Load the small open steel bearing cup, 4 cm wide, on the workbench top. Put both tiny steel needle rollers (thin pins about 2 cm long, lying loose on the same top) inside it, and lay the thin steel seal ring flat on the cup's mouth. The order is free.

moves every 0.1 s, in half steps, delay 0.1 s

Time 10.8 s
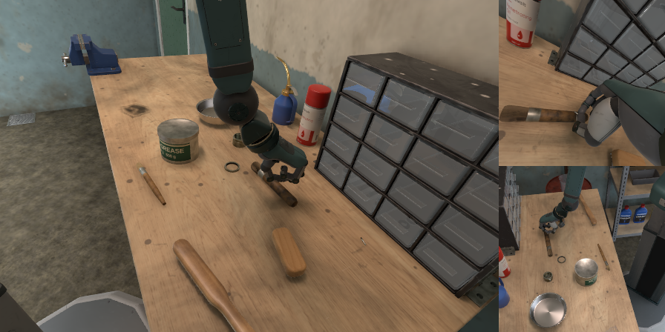C538 R527599365500599510600500504000t518539606i520552608m506544564e473463350

R455500603500476500500
R455500603500476500500
R455498603500478500500
R455500603501478502500
R455502601500478500500
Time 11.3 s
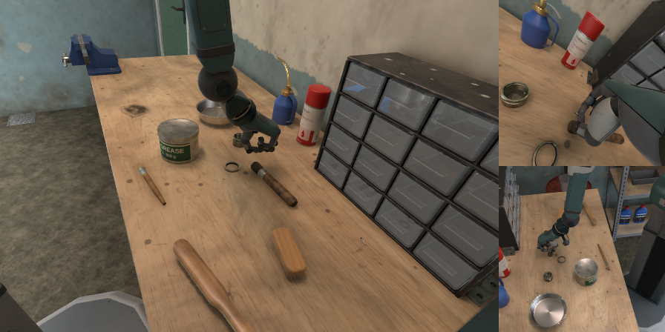C538 R513599395497600510596500528000t518539606i520552608m506544564e466462371

R459506593500478500500
R462510580500482500500
R473516557500488500500
R483518538500492500500
R490516520
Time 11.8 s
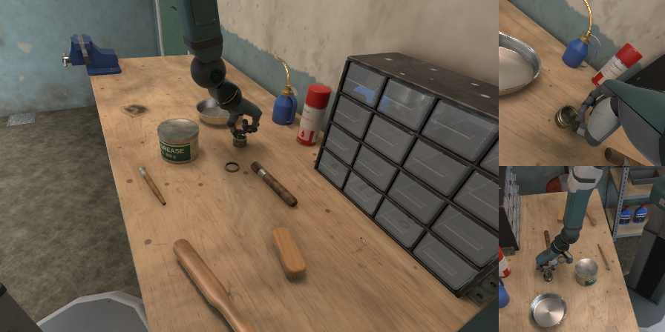C538 R505601414496600508590500543000t518539606i520552608m506544564e461465381

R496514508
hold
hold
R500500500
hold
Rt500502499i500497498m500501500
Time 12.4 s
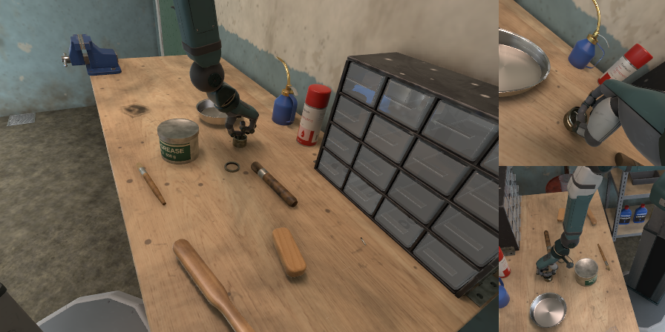C538 R504604417496600509590500544000t518539606i520552608m506544564e461468382

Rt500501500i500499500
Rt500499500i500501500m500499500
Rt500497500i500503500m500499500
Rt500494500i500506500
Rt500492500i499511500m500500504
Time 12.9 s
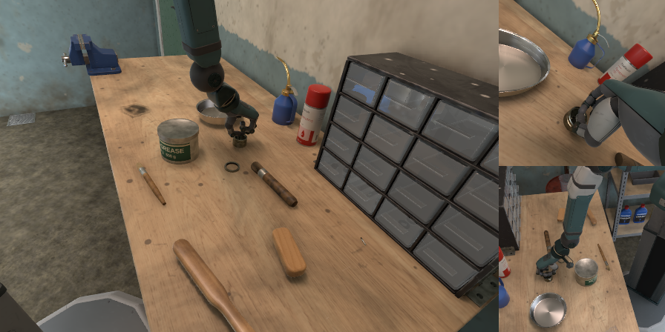C538 R504604417496600509590500544000t518537606i519553608m507543564e461468382

Rt500494500m500500506
Ri499506500m500500506
Ri499502500m500500506
hold
hold
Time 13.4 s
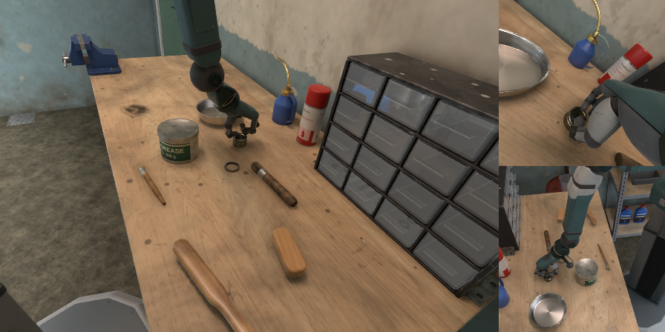C538 R504604417496600509590500544008t518530606i518563608m507543572e461468382

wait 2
R502492496500502500500m500501501
R506482491
R516480481500506500500
R528486467500510500500
R541490447500514500500
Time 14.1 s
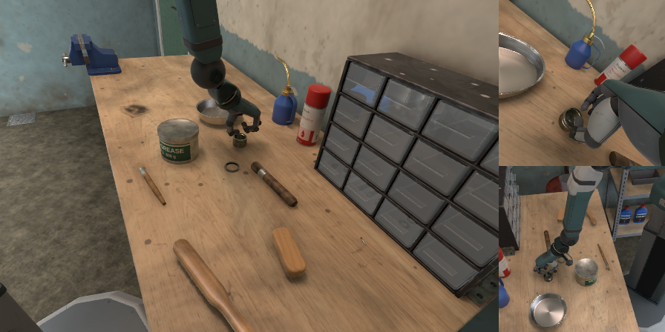C538 R506601414496599509591500541008t518530606i518564608m507544574e462464379

R553492433500516500500
R561494425500520500500
R562498419500520500500
R564500418500520500500
R565500417500520500500
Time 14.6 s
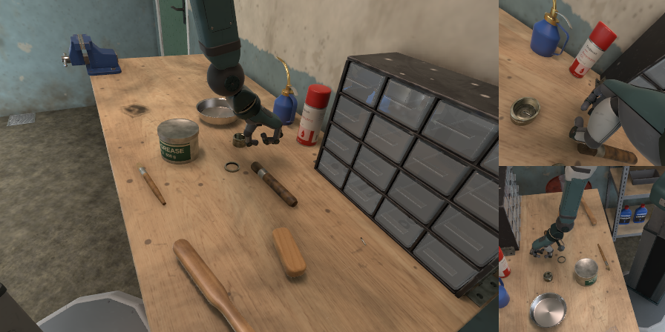C538 R519599397497599510596500527008t518530606i518564608m507544574e468464369

R564500415500520500500
R562500416500520500500
R564500418500518500500
R565498417499518498500
R562498416499518498500
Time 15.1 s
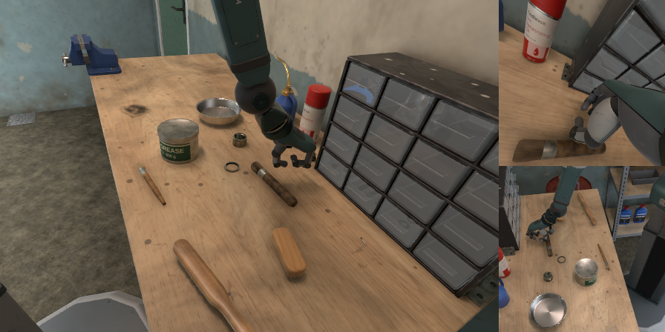C538 R537599375499599511600501509008t518530606i518564608m507544574e473468355

R562500416500516500500
R564500418500516500500
R562500416500516500500
R562502416500516497500
R562508419500514497500
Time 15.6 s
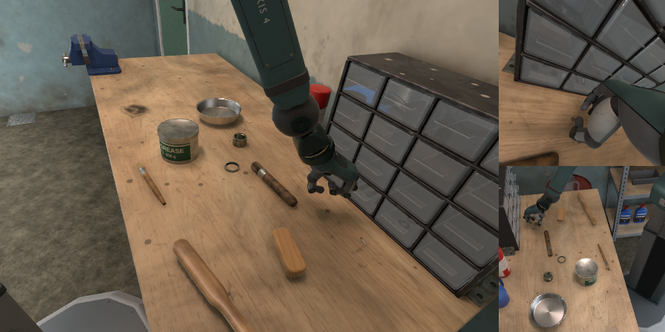C538 R554599353500599511600501493008t518530606i518564608m507544574e476474342

R559520421500512500500
R553532428500512500500
R537540450
R518540474499504498500
R506530491
